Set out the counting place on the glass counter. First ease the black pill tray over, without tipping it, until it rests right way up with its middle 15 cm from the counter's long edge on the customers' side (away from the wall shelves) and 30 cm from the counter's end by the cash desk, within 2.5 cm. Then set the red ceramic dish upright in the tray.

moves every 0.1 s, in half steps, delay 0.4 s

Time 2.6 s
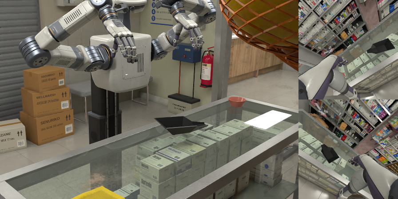C517 R478560576500600500572500431096t515488623i521606624m504606625r487607622l472604602e392559589 L539558635500600500428500569096t515512623i521394624m504394625r487393622l472396602e572526718

hold
Rt500499499i500502499
Rt500492497i500509496m500505498r500503499
Rt499485492i500517490m500514492r500509495l499505497
Rt500480487i500523484m500517488r500516490l499511492
Rt501483487m500515488r500517488l498518484
Rt499490491i500510490m500509492l499514487
Rt500495495i500504495m500508494r500507494
Rt500498497m500505496r500506495l499504495
Rt501500500i500498501m500501500r500502498l500501499
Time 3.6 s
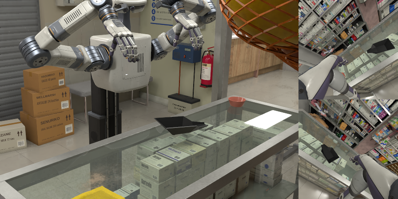C517 R478560576500600500572500431096t515472614i521623615m504620616r487618615l471612597e392559589 L539558635500600500428500569096t515512623i521394624m504394625r487393622l472396602e572526718

R508506498t500505505i500495504m500495504r500494504l502495505
R522514495500504500500t500505505r500494505
R542528490500508500500t500505504i500496504m500495504r500495504l501496505
R565542485500510500500t500504503i500496504m500495504r500496503
R583554482500514500500t500503502i500495504r500497502l500499501
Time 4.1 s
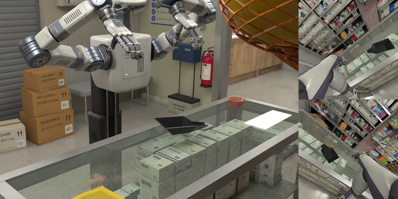C517 R478560576500600500572500431096t515464607i521628608m504629609r487629606l470622587e392559589 L539558635500600500428500569096t515512623i521394624m504394625r487393622l472396602e572526718

R593562478500518500500
R599566476500520500500t500502501
R601566476500520500500t500501500i500497501m500499500e579486479
R597568478498522500500t500506503i500495502m500497501e583486484
R593572480498522500500t500501500i500499500m500499500
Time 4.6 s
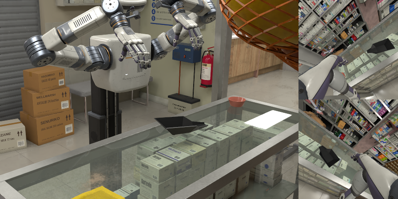C517 R492569573500600500566500425096t515472614i521621615m504621616r487621612l472616593e403557584 L539558635500600500428500569096t515512623i521394624m504394625r487393622l472396602e572526718

R585582482498522498500i500502499m500501500
R575590481500520498500t500498499
R561594485500518498500m500501500
R544590490500516498500
R526576493498512500500
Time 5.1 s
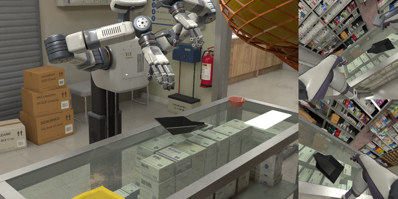C517 R516587567499600500551501414096t515476615i521617616m504619617r487621613l472616594e424555580 L539558635500600500428500569096t515512623i521394624m504394625r487393622l472396602e572526718

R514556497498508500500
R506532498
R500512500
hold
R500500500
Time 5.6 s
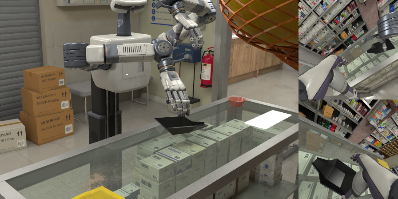C517 R528608564500600500539500408096t515474615i521619615m504620616r487621613l472616593e435562578 L539558635500600500428500569096t515512623i521394624m504394625r487393622l472396602e572526717

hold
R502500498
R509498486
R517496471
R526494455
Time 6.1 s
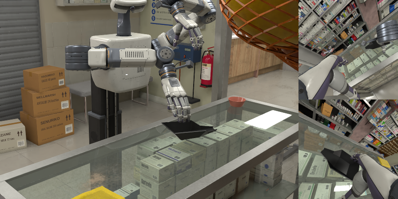C517 R529611564500600500538500407096t515474615i521619615m504620616r487621613l472616593e436562578 L539558635500600500428500569096t515512623i521394624m504394625r487393622l472396602e572526718

R532496447
R530500453
R522504465500498500500
R509504482
hold
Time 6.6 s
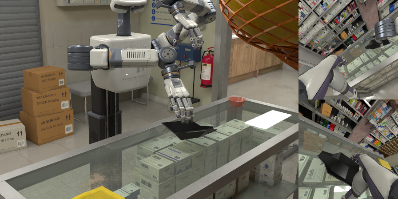C517 R532610557500600500538500407096t515474615i521619615m504620616r487621613l472616593e440563578 L539558635500600500428500569096t515512623i521394624m504394625r487393622l472396602e572526718

hold
hold
R500502502
R498514506e496498500
R496528510
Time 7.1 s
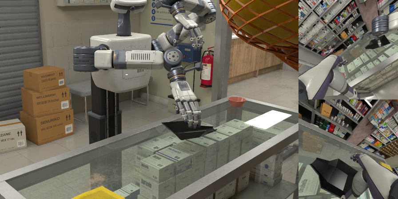C517 R536611551500600500539500408096t515474615i521619615m504620616r487621613l472616593e443564578 L539558635500600500428500569096t515512623i521394624m504394625r487393622l472396602e572526718

R496534508500498500500
R498536504
R500524500
hold
hold
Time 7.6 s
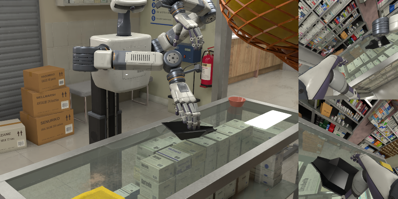C517 R536614553500600500539500408096t515474615i521619615m504620616r487621613l472616593e442564578 L539558635500600500428500569096t515512623i521394624m504394625r487393622l472396602e572526718

hold
Rt500502502i500496503m500494504r500495504l500494505
Rt500512507i500490507m500488507r500489508l500489509
Rt500512507i500489507m500488507r500489507l500489508
Ri500489506m500491505l500494504
Ri500494503r500494502
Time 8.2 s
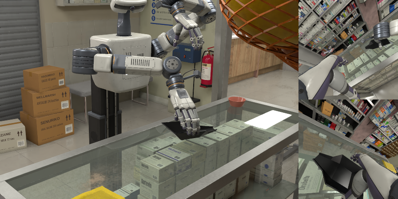C517 R536618553500600500540500408096t515474615i521619615m504620616r487621613l472616593e442566578 L539558635500600500428500569096t515512623i521394624m504394625r487393622l472396602e572526718

Rt500496497i500499500m500501499r500495502l500499501
Rt500499498i500497500m500501499
Rt500506500i500495501m500499499r500501500
Rt500508502i500494502r500497501
Rt500508503i500494503m500496502l500499501
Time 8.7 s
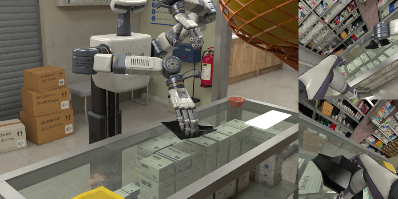C517 R536618553500600500540500408096t515483621i521609622m504607625r487608620l472604602e442566578 L539558635500600500428500569096t515512623i521394624m504394625r487393622l472396602e572526718

Ri500492503r500497501
Rt499506502i500490504m500496502r500497501l500498501
R498502498t498507502r500496501
R490502492
R481502483
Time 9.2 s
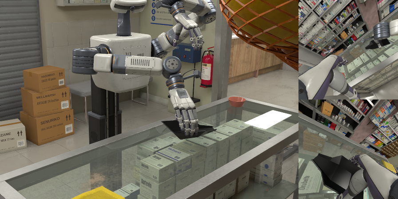C517 R535618553500600500540500408096t516485620i521609623m504607624r487607621l472603603e442566578 L539558635500600500428500569096t515512623i521394624m504394625r487393622l472396602e572526718

R465502470
R452502460
R436502445
R425502437
R417502428
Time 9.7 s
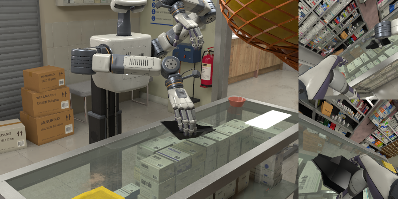C517 R533618551500600500540500408096t516484621i521608623m504606625r487607621l472601604e438566578 L539558636500600500428500569096t515512623i521394624m504394625r487393622l472396602e572526718

R415502428t497506501i500489503r501495501
R413502426
R413502426e440504509
R413502428
R413502428
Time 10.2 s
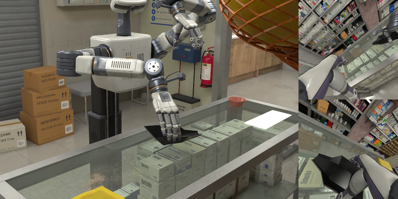C517 R516618536500600500540500408096t516484621i521609623m504606625r487607621l472601604e422569577 L539558635500600500428500569096t515512623i521394624m504394625r487393622l472396602e572526718

R413502426
R413502424
R413502426
R415502428
R419502432
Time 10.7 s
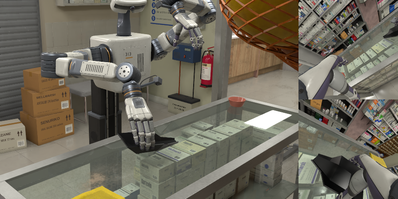C517 R494618518500600500540500408096t515484621i521607623m504606625r488606621l472601604e409571580 L539558636500600500428500569096t515512623i521394624m504394625r487393622l472396602e572526718

R427502437
R438502447
R454502460
R469502473m500498500r500494502
R479502481
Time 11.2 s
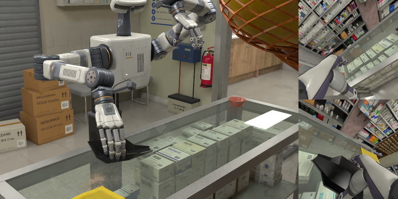C517 R473618501500600500540500408096t515484621i521607623m504606625r488606621l472601604e404573581 L539558636500600500428500569096t515512623i521394624m504394625r487393622l472396602e572526718

R490502490
hold
Rr500496501
hold
hold
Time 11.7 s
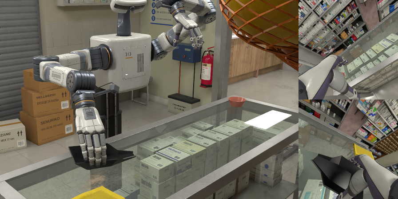C517 R463618492500600500540500408096t515484621i521607623m504606625r488606622l472601604e404574581 L539558636500600500428500569096t515512623i521394624m504394625r487393622l472396602e572526718

Rt499503500i500495501m500499500r500498501 L496500502
R500500500t501500500i500499500m500499500r500499500 L492500506
R500488500t500498499i500502499m500502500r500502499l500502499 L487500511
R500472500t499496498i500504498m500505499r500504498l500505497 L483500517
R502452500t500493496i500510494m500511494r500513492l500510494e504476502 L477500523
R506442506t501491495i500509494m500511493r500511493l501508494e504478500 L471500529
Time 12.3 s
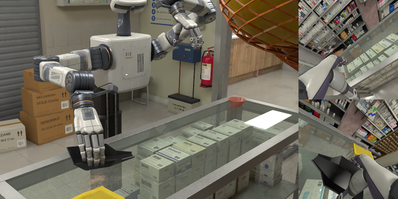C517 R463618492500600500540500408096t515483620i521608623m504606625r487607622l472601604e405574581 L538558636500600500428500569096t515512623i521394624m504394625r487393622l472396602e572526718

R521446525500496500500t498496498l500507494e498482502 L467500533
R538460548500490500500t499500499l500506495e488490505 L462500536
R555476568500482500500e482494507 L460500538
R568486583500476500500l500502499e482500507 L460498540
R574494591500472500500l500501499e486502505 L460500538
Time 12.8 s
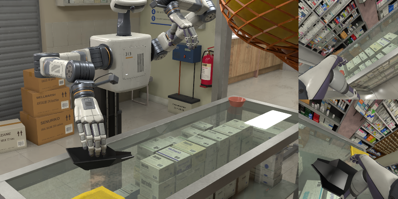C517 R465607494500600500540500409096t516474615i521617617m504617618r487619614l472611597e405570581 L532558642500600500428500569096t515512623i521394624m504394625r487393622l472396602e571523720

R576498593502470500500e492502504 L460500536
R576502591502470500500e502496500 L465500532
R576502589502470500500 L471500527
R570500585502472498500 L477500523
R563500577502476498500 L481500519
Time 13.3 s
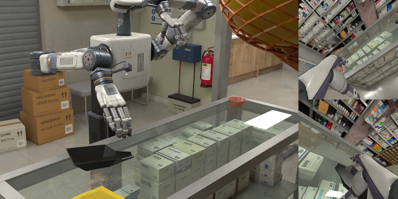C517 R481604514500600499558500419096t515476616i521618616m504619618r487619614l472614595e401569583 L522558652500600500428500569096t515512623i521394624m504394625r487393622l472396602e568520722

R548500558500484500500 L483500513
R532500539500490500500 L488500509
R515500519
hold
R500500500
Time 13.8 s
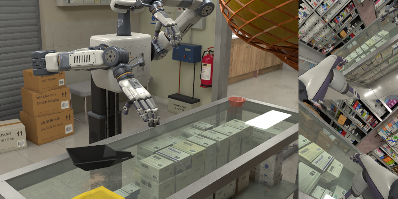C517 R498604534500600500574500433096t515476616i521618616m504619618r487619614l473613596e404568582 L516558657500600500428500569096t515512623i521394624m504394625r487393622l472396602e566518723

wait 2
B500500503
B500500512
B500500524
B500500537
B500500548
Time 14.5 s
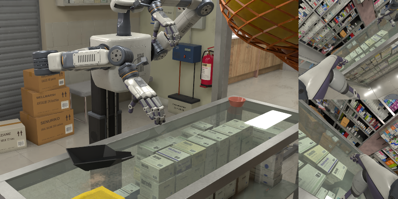C517 R500604537500600500576500435096t515476616i521618616m504619618r487619614l473613596e405568581 L516558658500600500428500569096t515512623i521394624m504394625r487393622l472396602e566517723

B500500558
B500500566
B500500572
B500500575
B500500577
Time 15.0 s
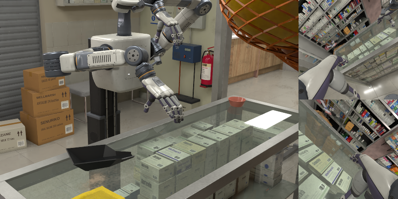C517 R522604543500600500583500445096t515476616i521618616m504619618r487619614l473613596e425568575 L522558665500600500420500560096t515512623i521394624m504394625r487393622l472396602e563517739

B500500577
B500500573
L498500500 B500500569
B500500560
B500500552
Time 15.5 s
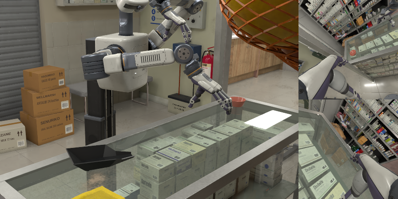C517 R566604567500600500595500469096t515476616i521618616m504619618r487619614l473613595e465568571 L533558685500600500406500535096t515512623i521394624m504394625r487393622l472396602e552517767

B500500541
B500500529
B500500516
hold
hold
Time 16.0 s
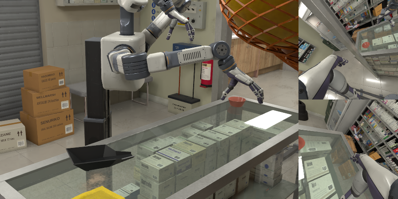C517 R597604596500600500600500492096t515476616i521618616m504619618r487619614l473614595e495568576 L538558703500600500401500513096t515512623i521394624m504394625r487393622l472396602e539517786

hold
hold
hold
R501502516500496500500t500501501i500497503m500496503r500495503l499495504
R501502534500492500500t500511507i500489507m500488507r500488507l500489508
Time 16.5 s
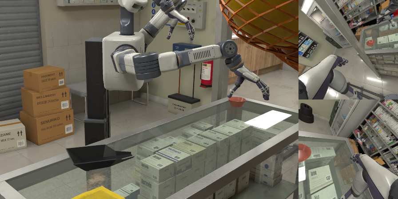C517 R601604601500600500600500496096t515476616i521618616m504619618r487619614l472614595e499568577 L538558706500600500400500509096t515512623i521394624m504394625r487393622l472396602e537517788

R501504562500486500500i500488507m500488507
R502506584500480500500t501510506i500488506m500489505r500490505
R503510604500472500500t501507503i500495503m500495502r500496502
R503512614500468500500i500497501r500497501
R503514616500466500500t500508502e543492522
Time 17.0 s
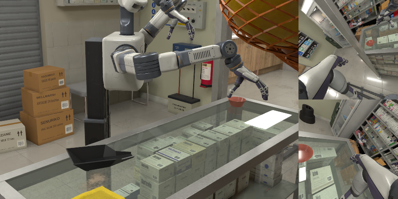C517 R601604606500600500600500500096t515480620i521613621m504612622r487612619l472606601e501568578 L538558706500600500400500509096t515512623i521394624m504394625r487393622l472396602e537517788

R503516616500466500500t500501500r500499500e545492524
R502522602500470500500e543496524
R500528588502474500500
R501528560502482500500i500504499
R500524538500490500500
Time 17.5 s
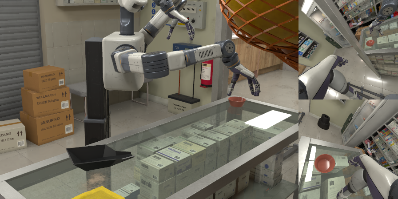C517 R602607632500600499597500525095t516492624i521600626m504604626r487605622l472603603e511567582 L538558706500600500400500509096t515512623i521394624m504394625r487393622l472396602e537517788

R501514516500496500500
hold
R500500500
hold
hold
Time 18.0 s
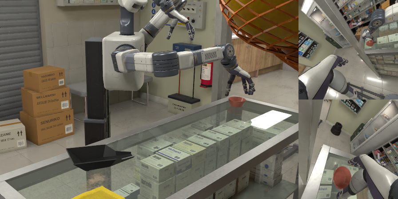C517 R603613649500600499591500541096t515490623i521603625m504604626r487604622l472603603e517568586 L538558706500600500400500509096t515512623i521394624m504394625r487393622l472396602e537517788

R498520496t500515501i500489501m500489500r500489500l500491504
R496536494
R496534496t499514501i500489500m500489500r500489500l500492504
R500516498t499504500i500493499r500496500l500498501
R500506500t499498500i500503500m500500499r500496500l500495502
Rt501514500i500497501m500498500l500497501
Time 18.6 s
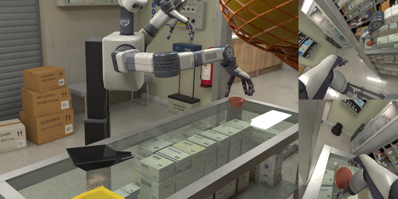C517 R602616649500600500591500541086t516497624i521597626m504599626r487599622l472598605e517570586 L538558706500600500400500509096t515512623i521394624m504394625r487393622l472396602e537517788

Rt502529498i500491501m500495500
Rt502538494i499482500m500490500
Rt501533494i499482500m500488499r500495500
R500498500t501532494i499480500m500486499l499501500
R500486500t500529495i499481500m501486499
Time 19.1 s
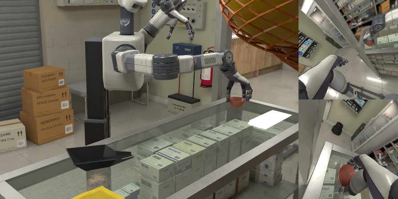C517 R602619649500600500591500541072t515506625i521593626m504594625r487590622l473589609e517571585 L538558706500600500400500509096t515512623i521394624m504394625r487393622l472396602e537517788

R500470498t500525496i500485500m501488499r501495500
R496458494500504500500t499521497i500488500m501491499r501496500
R487456483500512500500t499518499i500491501m501493500
R466464462500522500500t498515499i499493500m500495500r501497500
R445474440500528500500t498512499i499495500m500496500r500498500
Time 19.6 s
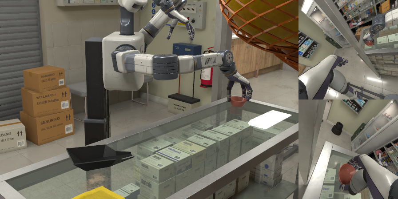C517 R602618649500600500591500541069t516509625i521592626m504593625r487590622l472589609e517570585 L538558706500600500400500509096t515512623i521394624m504394625r487393622l472396602e537517788

R429484421500534500500t499511500m500494500
R422488410500540500500t500514500i500493501
R420492408500542502500
R420494408500542502500t500518499i500492501m501493500
R422494412500540502500t501523497i499489500m501491499r501497500
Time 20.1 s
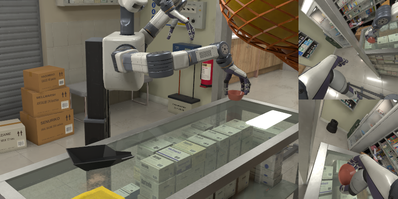C517 R594609640500600500597500526070t515507624i521591625m504593625r487590622l472589609e505569579 L538558706500600500400500509096t515512623i521394624m504394625r487393622l472396602e537517788

R422496412498540500500t501527496i499487500m500490499r501496500
R422496410498540500500i499486500
R424494413500542502500t501524497i499488500
R426494413500542502500t500520499i499490501m501492500
R426494415500542502500t500516499i499493500m501495500r500497500
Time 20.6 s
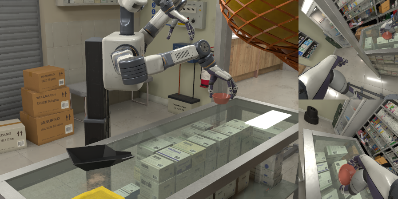C517 R574607617500600500600500490069t515508624i521591626m504593625r487589622l472589609e479574572 L538558706500600500400500509096t515512623i521394624m504394625r487393622l472396602e537517788

R428496417500542500500t499513499i499494500m501496500e426534509 Le500500502
R429496419500542500500t499512500i499495500m500494500r501498500
R429496421500540502500r501498500
R429496421498540502500
R431494421498542502500t500516500i500493501
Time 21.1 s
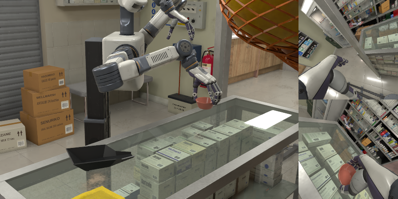C517 R555606595500600500589500455069t515507624i521591626m504593625r487589622l472589609e458581572 L538558706500600500400500509096t515512623i521394624m504394625r487393622l472396602e537517788

R433494423498542502500t500520499i500491501m501493500r500497500
R435496425500540500500t501522498i499490501m501492500e461524516
R433496425500542500500t501525497i499488500m500491499
R435496425500542500500t501527496i499487500m500490499r501496500
R437494427498542502500
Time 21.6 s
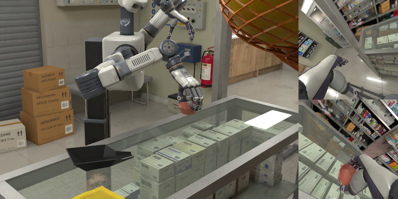C517 R537605575500600500567500426070t515507625i521591626m504593625r488589622l472589609e443587576 L538558706500600500400500509096t515512623i521394624m504394625r487393622l472396602e537517788

R437496427498542502500t500525497
R439496429500540500500t500521498i499489501m501491500e479506511
R437496429500540500500t500518499i499491501m501493500r501497500e477496511
R439496431500542500500t500516499i499493501e478476509
R439496431498542502500t500515499i499492500e474468509
